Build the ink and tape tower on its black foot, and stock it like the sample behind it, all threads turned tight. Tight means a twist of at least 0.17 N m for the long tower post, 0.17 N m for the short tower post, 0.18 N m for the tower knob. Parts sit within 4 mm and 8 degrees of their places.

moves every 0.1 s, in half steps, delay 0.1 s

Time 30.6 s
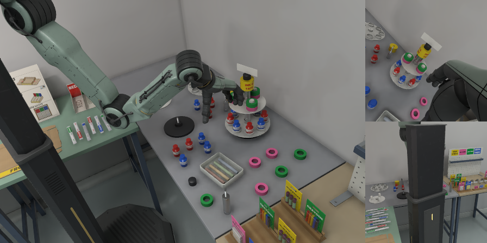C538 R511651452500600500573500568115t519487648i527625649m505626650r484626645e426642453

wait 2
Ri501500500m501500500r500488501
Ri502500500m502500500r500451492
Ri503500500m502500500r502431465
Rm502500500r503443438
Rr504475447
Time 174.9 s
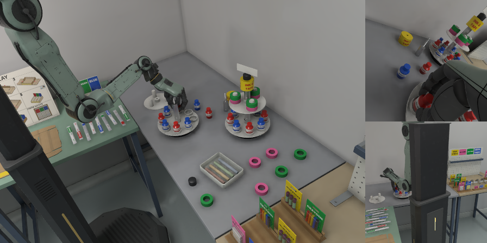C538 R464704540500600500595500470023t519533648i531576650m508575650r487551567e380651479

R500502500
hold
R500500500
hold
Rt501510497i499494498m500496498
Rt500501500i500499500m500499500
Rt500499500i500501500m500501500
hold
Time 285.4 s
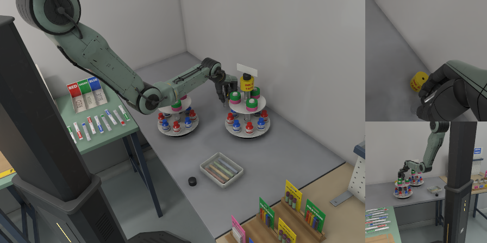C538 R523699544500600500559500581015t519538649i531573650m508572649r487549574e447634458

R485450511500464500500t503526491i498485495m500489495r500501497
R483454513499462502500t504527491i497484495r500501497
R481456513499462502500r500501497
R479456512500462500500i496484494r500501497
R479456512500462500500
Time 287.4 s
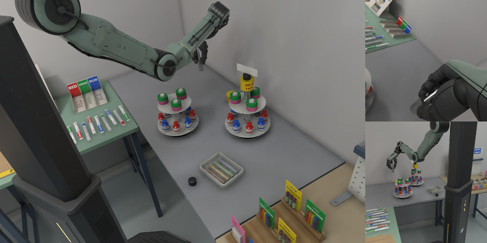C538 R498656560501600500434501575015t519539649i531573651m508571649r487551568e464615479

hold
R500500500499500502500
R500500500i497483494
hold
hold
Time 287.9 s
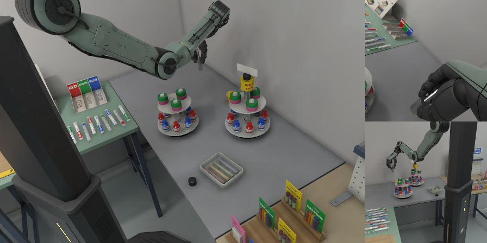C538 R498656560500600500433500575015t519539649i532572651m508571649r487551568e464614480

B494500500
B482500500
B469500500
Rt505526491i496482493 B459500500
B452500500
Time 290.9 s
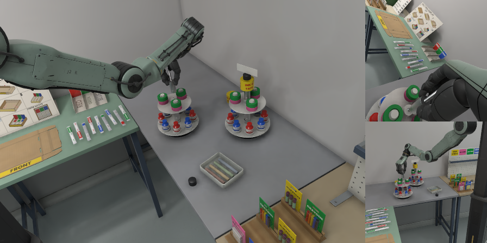C538 R466658521500600500412500548014t520538649i531572650m507571649r487551568e440607444

R494508505500480500500
R497502500
hold
hold
hold
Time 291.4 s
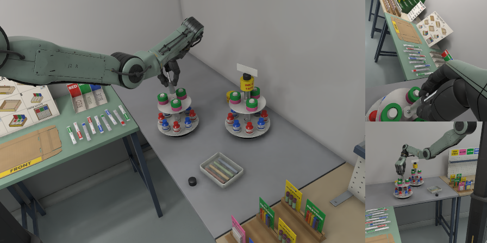C538 R464659522500600500407500537014t520538649i531572650m507571649r487551568e441601449

Ri496480492m500492497
R500504500
R498508499
R498508499
R500508500
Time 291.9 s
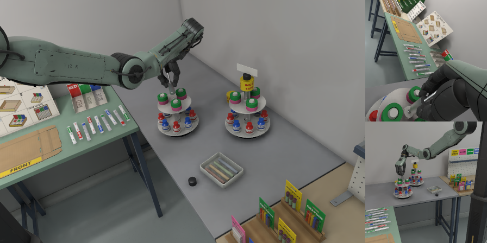C538 R464661522500600500407500537015t519538649i531572650m507571649r487551568e441602448

R500510500
R500512500
R500510500
R500508500
R500510500
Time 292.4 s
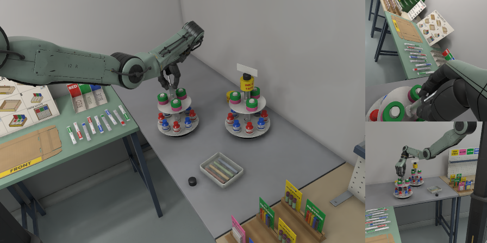C538 R464663522500600500407500537015t519538649i531572650m507571649r487551568e441601449

R500510500
R500510500
R498510499
R498510499
R500510500
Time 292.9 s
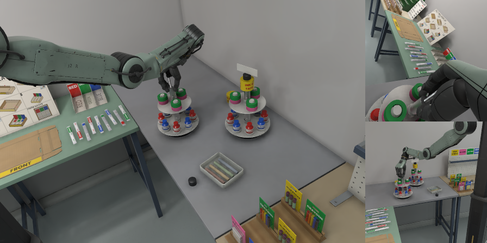C538 R464667522500600500407500537015t519538649i531572650m507571649r487551568e441601449

R500508500
R500504497
hold
hold
R501504498t504522493i497483493m501494498
R503504500500504500500t504519494i498485494m501496498
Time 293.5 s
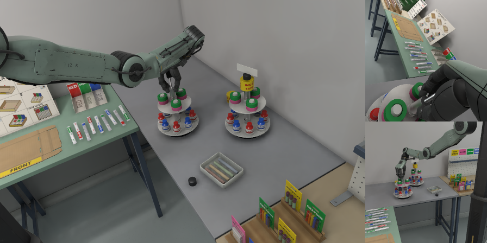C538 R464667522500600500407500537015t519538649i530572650m507571649r487551568e442600449

R503504500500520500500t503517495i498486495m501497499
R503504500500538500500t503516496i498487496
R501504498500550500500t502515496
R500504500500560500500t502514496i497488496
R500506500500566500500m500497499
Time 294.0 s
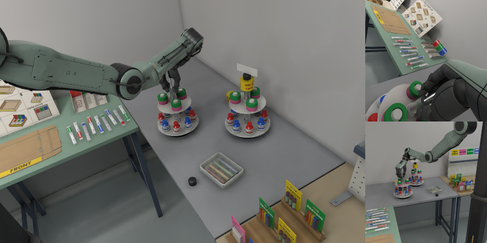C538 R465667522500600500419500558015t519538649i532572650m508572650r487551568e438610443

R500506500500570500500t503514496
R500506500498576499500i498489496
R500506500498578499500t502513496
R500506500501576498500
R500506500501572498500
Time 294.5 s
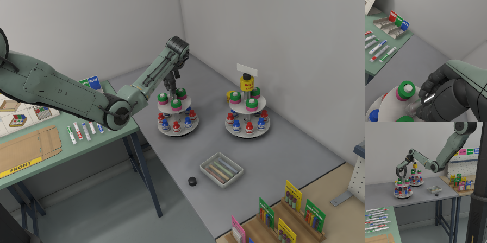C538 R464667522500600499473500596016t519537649i532572650m508571650r487551568e425626429

R500504500500570500500
R502506501498568499500
R502506501498568499500
R500504500500566497500
R500504500501566498500
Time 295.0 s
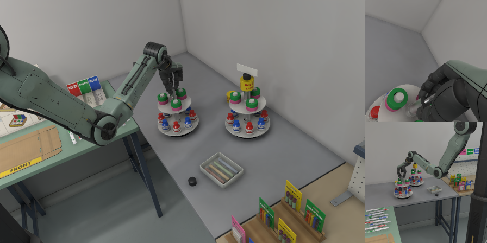C538 R465667522499600500543500590016t519536649i531571650m508571649r487551568e412634422

R502506501500568500500t504514497
R502506501498568499500
R500504503498568499500
R500506503498572499500i498491497
R500506503498574499500
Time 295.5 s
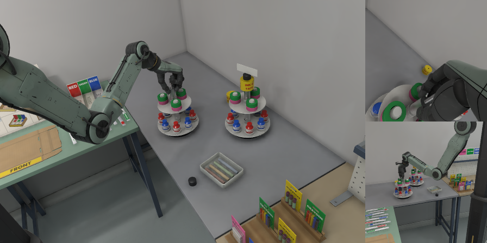C538 R465667522500600500585500553016t519536649i531571649m508571649r487551568e408633426

R500506503498576499500
R500506503498578499500
R500504503498580499500
R500504503498580499500
R500504503498576499500t506515496
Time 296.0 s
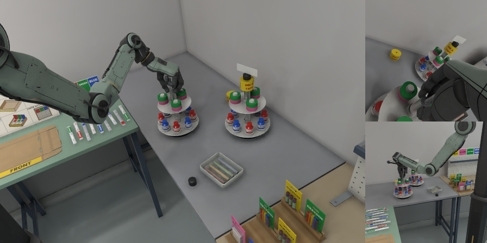C538 R464667522500600501599500484016t518536649i531570649m508571650r487551568e408624442

R502504501499564502500
R502504501499548502500
R503500502500528500500
R503496502
R503494502500502500500
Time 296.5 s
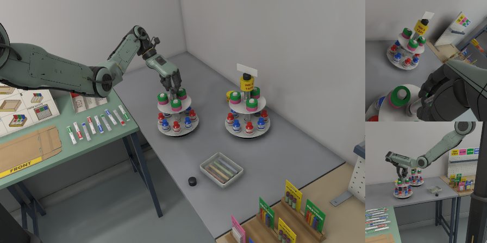C538 R464667522500600500578500438016t518536649i531571650m508572650r487551568e412611456

hold
hold
R503498502t504510498i498494498m500498499
R503502502500498500500t501502500i500499500m500499500
R503502502500496500500t500499500i500501500m500501500
R502502501500492500500
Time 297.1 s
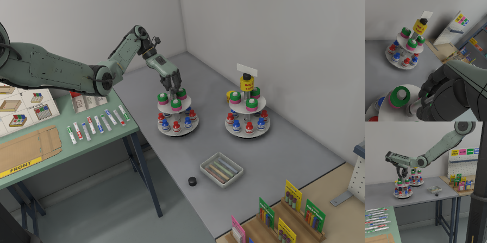C538 R464667522500600500578500437017t518536649i531571650m508572650r487551568e412611456

R500502503500470500500t501500500i500501500m500501500
R500502503500446500500t501500500i500502500m500501500
R500500500501432498500t501497500i500504500m500504500
R500500497503424500500t500496499i500504500m500505499
R500500497502422501500
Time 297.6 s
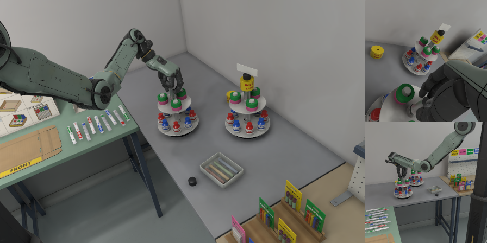C538 R465667522500600500597500476024t519532649i531575650m508576650r487551568e408624442

R501502498500422500500t500500499i500503500m500502500r500498505
R500502500501424498500t500502500r500499506
R500502500503426500500t501503500r500499506
R501500498502428501500i499500500r500499506
R500500497502432501500r500499506
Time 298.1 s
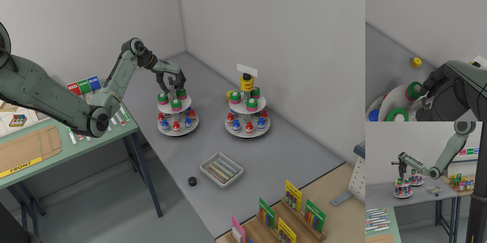C538 R465668522500600500591500541028t519532648i531578650m508579650r487550573e407632429

R500500500502434501500r500499504
R500502500502434501500
R502500501502436501500
R500500500502436501500
R500500500502434501500
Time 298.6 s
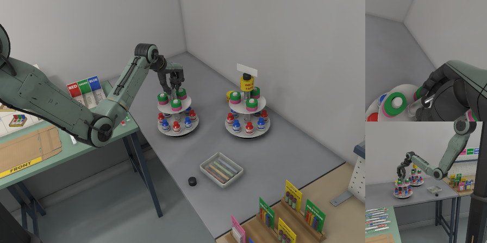C538 R464668522501600500549500587026t519533648i530578650m508579650r487548579e412634422

R501500498499432502500
R503500500499432502500
R502500501500430503500
R500502500500428503500
R500500500499426502500
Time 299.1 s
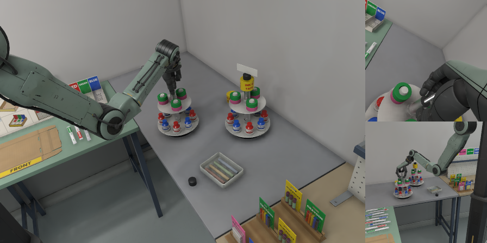C538 R465668522501600500480500598026t520533648i530578650m508579650r487548579e425627428

R501500498499424502500
R500500500499426502500
R500500500499432502500
R500500500499438502500
R498500499500444500500
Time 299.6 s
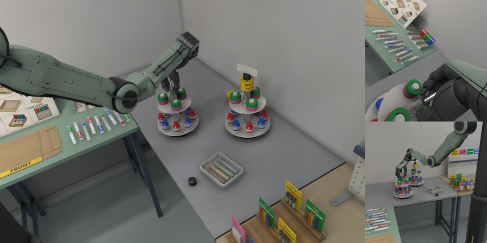C538 R465668522500600500426500568026t520533648i530578650m508579650r487548579e436614439

R498498499500454500500
R498498499500468500500
R500498500500486500500
hold
hold
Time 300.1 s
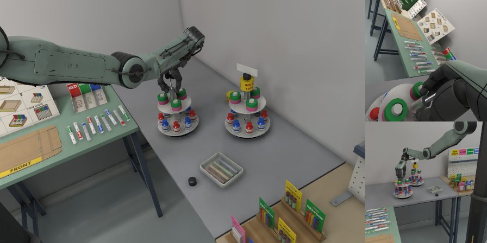C538 R464668522500600500407500537026t520533648i530578650m508579650r487548579e441601449

R500500500500500500500
Rm500499500
Rt500504500i500496500m500495500
hold
R500500500500502500500t500504500i500496500m500495500
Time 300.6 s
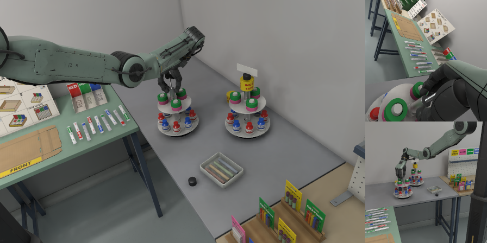C538 R464668522500600500407500537021t520536648i530575650m508575650r487548579e442600449

Rt500499500i501500500m500495500
Rt500499500m500499500
R501500498500504500500t500505499i500498499m500498499
R501500498500520500500t501510498i499495499m500496498r500500497
R500500500500538500500t501508498i499496499m500496498r500500496
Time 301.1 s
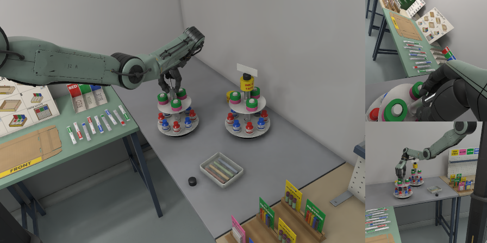C538 R464668522500600500409500541019t519537648i531575650m508574650r487548579e441601448

R500500500500550500500t501508498i499496499m499495498
R500500500500560500500t501508498i499495499r500500497
R500500500500566500500t501509498r500500497
R500500500500570500500t501511497i499494498m500495498r500500497
R500502500500574500500r500501497
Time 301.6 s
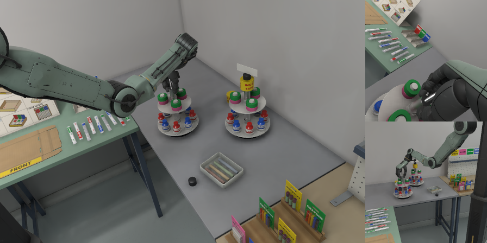C538 R465668522500600500442500582017t519537648i531574650m508572650r487548573e433618436

R500502500500576500500t501512497i499493498m500494498r500501497
R499500502500574500500r500501497
R499502502500570500500
R499502502498568499500t502513497m500495498r500501498
R500502500498566499500
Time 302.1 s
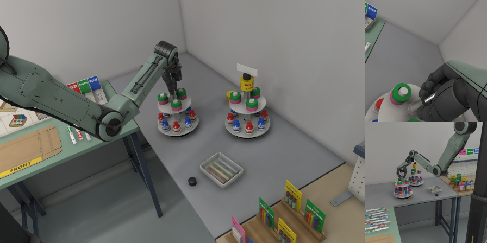C538 R464668522499600500508500600016t519537648i531573650m508571650r487550569e420631425

R499502502501566498500
R499502502500566497500r500501499
R500502503498566499500
R500502503500566500500
R500502503500566500500
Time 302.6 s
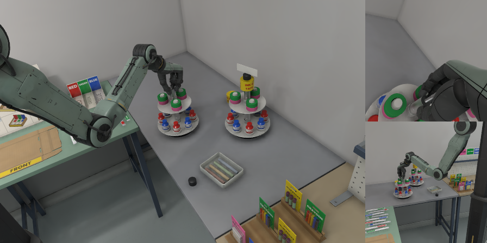C538 R464668522500600500565500576016t519537649i531573650m508571650r487551567e410634422

R500502503498568499500
R500502503497570500500
R500502503497572500500
R500502503497576500500
R502502501497578500500
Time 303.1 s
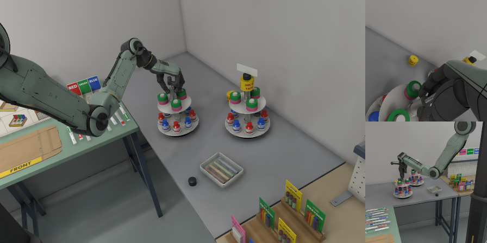C538 R464668522500600501599500512016t518537649i531572650m508571650r487551567e407629434

R502502501497578500500
R503502502497578500500t504514496m500496498
R502502501497576500500
R502502501497562500500
R503502502497544500500
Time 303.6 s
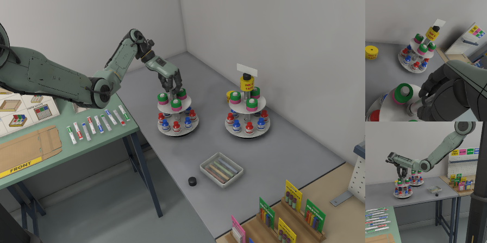C538 R464668522501600501587500450016t518537649i531572650m508572650r487551567e409618449

R503500500497526500500
R503500500
Rt506514496
hold
R502500501500500500500
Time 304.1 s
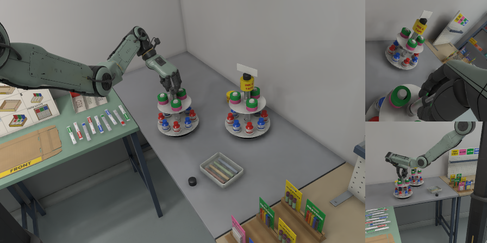C538 R464668522501600500577499437016t518537648i531572650m508572649r487551567e411611456

R502500501
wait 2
Rt505513497
R504500501499498502500t503506498i499497499m500498499
R504500501498498503500t500499500i500501500m500501500
R504500501498496503500
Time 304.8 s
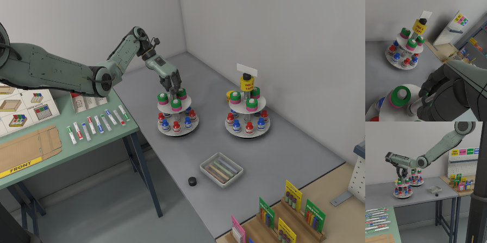C538 R464668522502600501578499437017t518537648i531572650m508572649r487551567e411611456

R504502501499492502500i500501500m500501500
R503502500499470502500t501500500i500501500m500501500
R498500499499446502500t501500500i500502500m500502500
R498500499500430500500t501498500i500503500m500503500
R500502497502422501500t500498499
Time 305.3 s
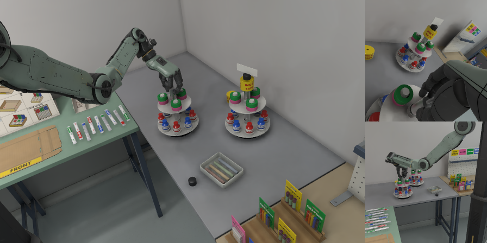C538 R465668522500600500590500456022t519534649i531574650m508575650r487551567e410617450

R500502497502422501500
R500502500500422500500t500501500i500502500m500502500r500499503
R500502500500424500500r500499506
R500502500502426501500r500499506
R498500499502428501500r500499506
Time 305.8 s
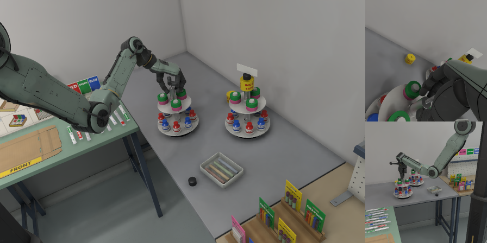C538 R465668522500600499596500527026t519533648i531578650m508578650r487550570e407631432

R498500499503432500500r500499504
R500500500502434501500r500499503
R501502498502434501500t501500500r500499503
R502500501502434501500
R502502501500434503500r500500502
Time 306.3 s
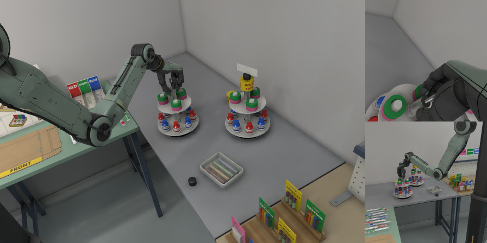C538 R464668522501600500560500580026t519533649i531578650m508578650r487549577e410634422

R500500500500434503500
R500500500500432503500
R500500500500432503500
R500500500500430503500
R500500500499428502500
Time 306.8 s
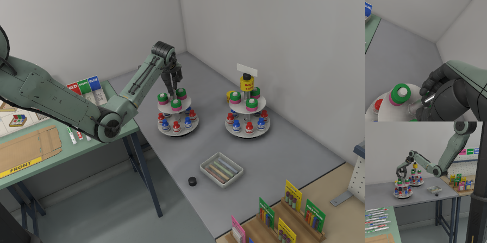C538 R464668522501600500500500600026t520533649i531578650m508578650r487549579e419631425

R500500500499424502500
R500500500499422502500
R500498500500424503500
R500496500500432503500
R501498498499438502500
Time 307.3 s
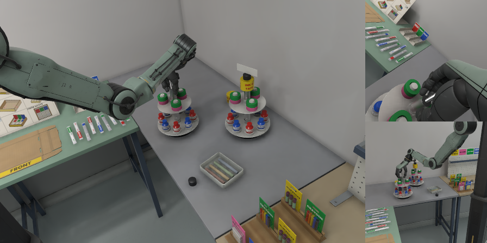C538 R464668522500600500434500575026t520533649i531578650m508578650r487549579e433618436

R500498500500446500500
R500498500500456500500
R498500499498468499500
hold
hold
